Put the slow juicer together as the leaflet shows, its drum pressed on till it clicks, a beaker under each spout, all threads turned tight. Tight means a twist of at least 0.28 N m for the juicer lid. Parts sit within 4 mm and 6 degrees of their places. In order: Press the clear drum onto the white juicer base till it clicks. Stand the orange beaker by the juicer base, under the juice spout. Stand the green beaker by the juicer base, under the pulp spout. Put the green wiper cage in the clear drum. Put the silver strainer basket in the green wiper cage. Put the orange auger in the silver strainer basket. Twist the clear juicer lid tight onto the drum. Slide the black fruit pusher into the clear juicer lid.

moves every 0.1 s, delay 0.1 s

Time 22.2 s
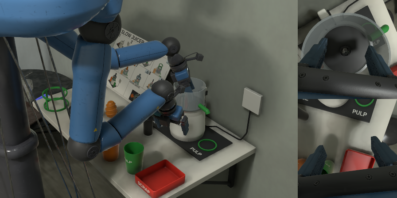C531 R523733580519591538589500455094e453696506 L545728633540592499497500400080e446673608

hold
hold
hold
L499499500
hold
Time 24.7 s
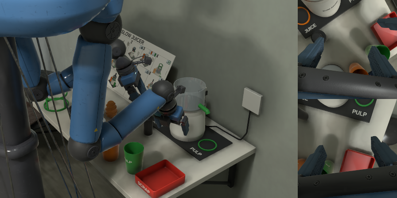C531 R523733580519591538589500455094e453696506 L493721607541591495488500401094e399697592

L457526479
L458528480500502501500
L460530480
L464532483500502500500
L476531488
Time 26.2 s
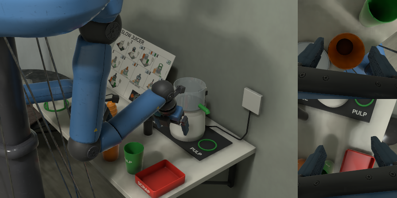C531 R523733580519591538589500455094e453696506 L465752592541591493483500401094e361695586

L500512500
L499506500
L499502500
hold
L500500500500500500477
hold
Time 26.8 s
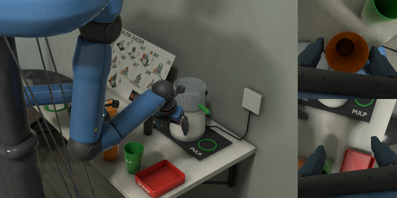C531 R523733580519591538589500455094e453696506 L465757592541591493483500401094e362695586

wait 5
L500499500500500500496
hold
hold
hold
L500486500
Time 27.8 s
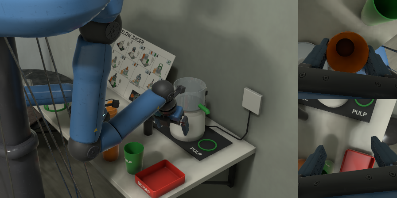C531 R523733580519591538589500455094e453696506 L465757592541591493483500401074e362695586

L501472501
L502470505
L503475508
L502485507
hold
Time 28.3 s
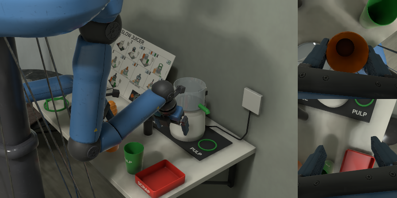C531 R523733580519591538589500455094e453696506 L465745594541591493483500401074e362695585

hold
hold
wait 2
L501500500
hold
hold
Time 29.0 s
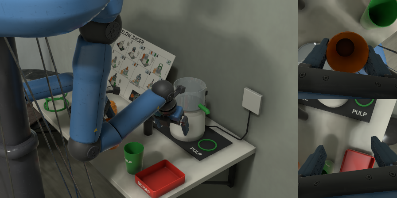C531 R523733580519591538589500455094e453696506 L466744595541591493483500401074e363695585

hold
L504494512
L508489526500499500500
L512490539
L515494548500499500500
L516498553500499500500
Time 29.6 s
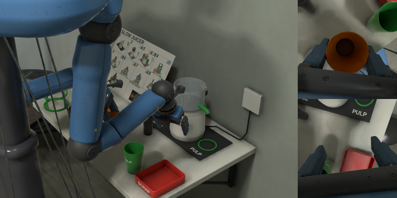C531 R523733580519591538589500455094e453696506 L469740605541591493484500401074e370697583

L517501553501498500500
L517503552501498500500
L518505550501498500500
L522507549
L526508546501498500500
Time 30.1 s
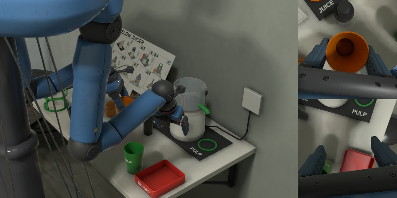C531 R523733580519591538589500455094e453696506 L479742634541591495487500401074e389698591

L533509540
L540510533500499500500
L544510523500499500500
L547509513
L547508507501499499500
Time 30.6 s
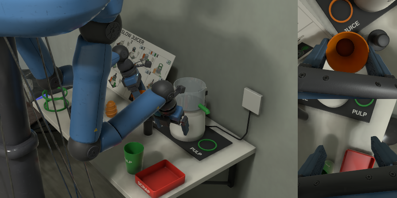C531 R523733580519591538589500455094e453696506 L500748655541591495489500401074e415691610

L544506504
L539504502
L533503502500499500500
L525505501
L517507501
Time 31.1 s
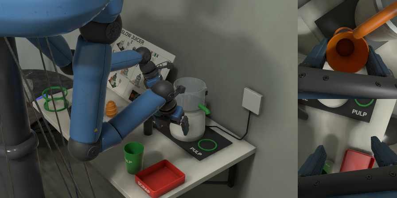C531 R523733580519591538589500455094e453696506 L522751658542591496490500400074e432680618

L509509500
L503509499
L500505499
hold
hold
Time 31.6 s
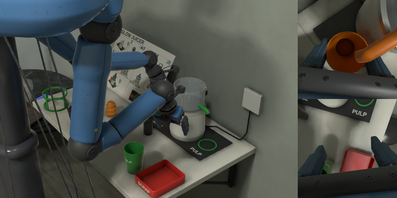C531 R523733580519591538589500455094e453696506 L525755658542591496490500400074e436677620

L499501500500500500514
hold
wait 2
L500501500
hold
hold
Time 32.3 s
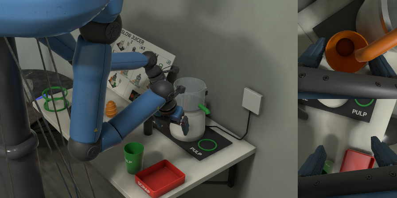C531 R523733580519591538589500455094e453696506 L525755658542591496490500400088e436677620

L500499500
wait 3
R489502499500498500500 L494487501
R478504498500496500500 L488474501
R466506496500492500500 L480464501500498500500
R458506496500489500500 L472460501500496500500
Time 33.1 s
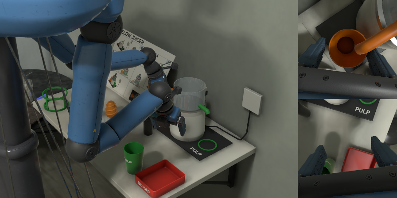C531 R519734579518591538590500457094e451695503 L523750658542591496490500400088e432680618

R454508496500486500500 L461469504500493500500
R455509496500485500500 L453481507500491500500
R457512496500486501500 L449491509499489501500
R461515497500488501500 L448497511499486501500
R472517498500492500500 L447500512500485501500
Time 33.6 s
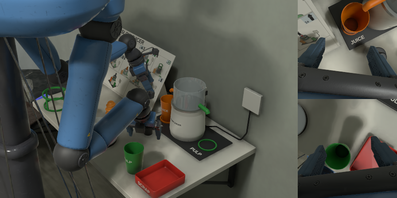C531 R493740577507591541599500483094e448688483 L498735662542591503507500400088e410693609

R484516499500495500500 L447501513500484501472
R494509499 L448502514500483501500
L448503515500482501500
R500500500 L449503515500482501500
L450503515500482501500
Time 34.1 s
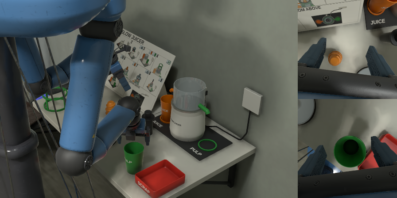C531 R487746577504591541599500490094e450687480 L472736668538591515536500407077e397697601

R500500500 L451503515500482501500
L452503515500482500500
L452504515500482500500
L452504516499482501500
L451504516499482501500
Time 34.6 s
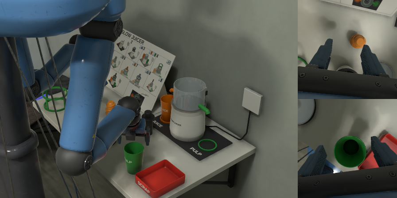C531 R487746577504591541599500490094e450687480 L445737677531591526565500424060e388698592

L450505516500482501500
L449507516500482501500
L448508516500483501500
L448510516500484501500
L450512516500486501500
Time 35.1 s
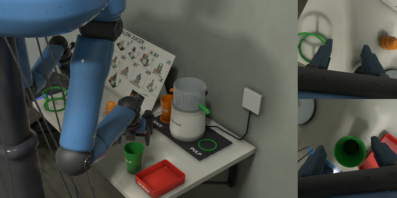C531 R487746577504591541599500490094e450687480 L414741686519592535588500453060e386698589

L452517515500487501500
L456523513500489501500
L469525508500492501500
L484523504500495500500
L495514501
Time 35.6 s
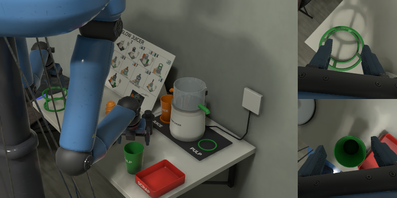C531 R487746577504591541599500490094e450687480 L392752693511592537596500472060e386698591

L499505500500499501500
hold
hold
R501507497
R501514494
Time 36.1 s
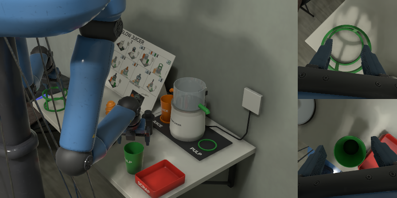C531 R487746577504591542599500490094e449687480 L391755693510592537596500473060e386698591

R500518496
R500518499
R501516500
R501512500
R500507500
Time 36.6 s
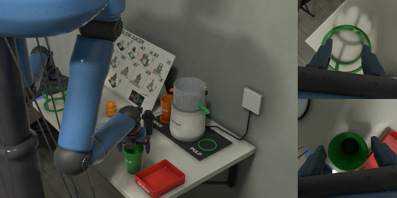C531 R487755575504591541599500490094e449687481 L391755693510592537596500473060e386698591

hold
hold
R500499499500500500476
hold
R500500500
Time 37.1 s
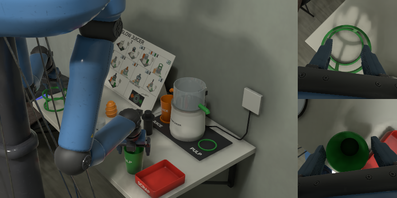C531 R487756575504591541599500490094e449687481 L391755693510592537596500473060e386698591

hold
hold
hold
hold
hold
R500485500
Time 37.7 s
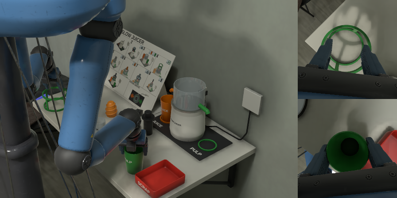C531 R487756575504591541599500490075e449687481 L391755693510592537596500473060e386698591

R500472500
R504469503
R507474506
R505484505
R502495502
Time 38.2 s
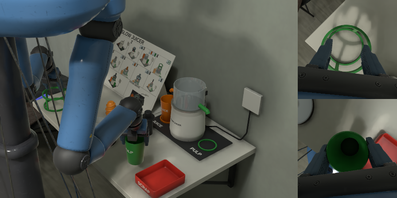C531 R489744576504591542599500490075e448688482 L391755693510592537596500473060e386698591

hold
L500499500
R502499501
R510493506
R521488512
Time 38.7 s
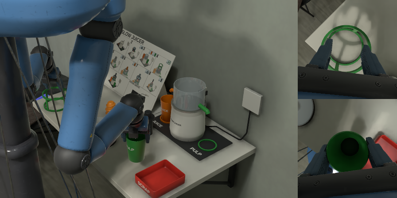C531 R490743577504591541599500490075e448689484 L391755693510592537596500473060e386698591

R535489517
R546493519500501500500
R551498517
R552503513500502499500
R552507510
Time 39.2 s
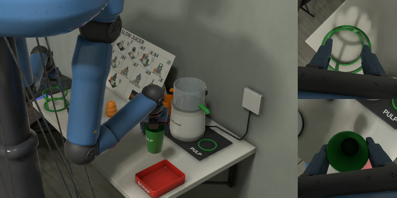C531 R509739585504591542599500489075e453695503 L391755693510592537596500473060e386698591

R552509509500502499500
R552511510
R550513511500502500500
R547513514500503500500
R543512518
